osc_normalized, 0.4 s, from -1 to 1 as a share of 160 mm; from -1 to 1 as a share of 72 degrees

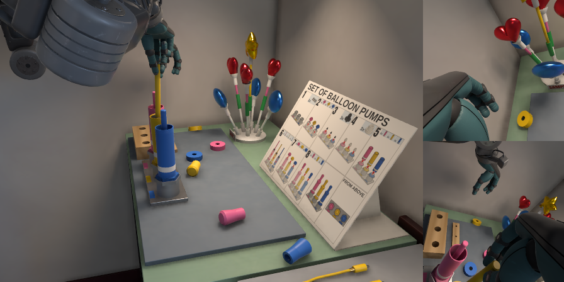R 399 26 1096, 1 5 -100, 52 85 4, 4, tips 15 37 124, 24 57 125, 6 56 126, -11 43 56. L 477 351 1015, 0 -1 -100, -81 -58 1, 56, tips 15 -11 125, 23 -82 126, 6 -83 125, -10 -40 66. Base. Camera 280 -912 1285, 25 89 -38, 96 -27 -1

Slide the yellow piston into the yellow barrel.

[0.000, 0.002, -0.285, 0.007, 0.000, 0.000, 1.00, 0.000, 0.000, 0.000, 0.000, 0.000, 0.000, 0.000, 0.000, 0.000, 0.000, 0.000, 0.000, 0.000, 0.000, 0.000, 0.000, 0.000, 0.000, -0.18, 0.000, 0.000, 0.000, 0.000, 0.000, 0.000, 0.000, 0.000, 0.000, 0.000, 0.000, 0.000, 0.000, 0.000, 0.000]
